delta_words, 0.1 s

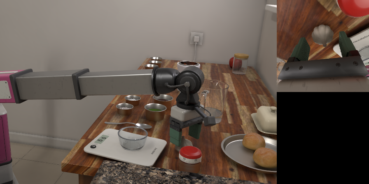R 162 432 851, 0 100 0, -78 0 -62, 72. Camera 482, 1 32 95, 100 -4 0

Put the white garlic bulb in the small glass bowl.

R down 21 tipaway 0
